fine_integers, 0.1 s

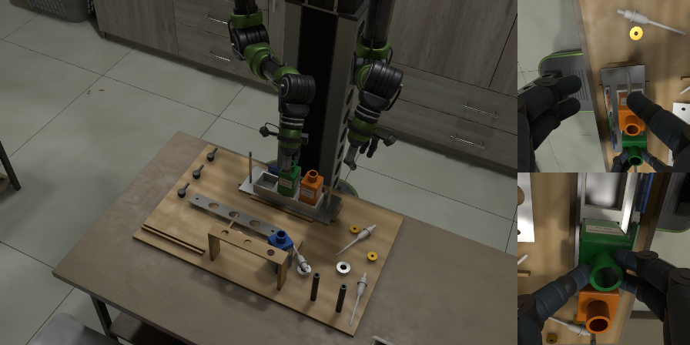R 424 139 163, -9 0 -100, -97 -23 9, 18, tips 0 -18 144, 12 16 145, -12 17 146. L 396 321 254, -14 3 -99, 97 -22 -14, 40, tips 0 29 145, 12 -28 146, -12 -28 147. Base. Camera 1435 557 1298, -61 -31 -73, -46 89 1
42400,13899,16286,24201,-19085,-1120,1777,0,-1814,14380,1152,1643,14547,-1152,1702,14576,39627,32108,25373,-23633,-18908,1316,4041,0,2934,14519,1151,-2789,14618,-1151,-2844,14691,0,0,0

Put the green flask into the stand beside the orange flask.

42424,13926,15516,24213,-19096,-1113,230,0,-460,13860,1152,437,14055,-1151,402,14075,39609,32087,25381,-23630,-18907,1310,4010,0,2942,14514,1152,-2800,14612,-1152,-2832,14698,1,1,-2
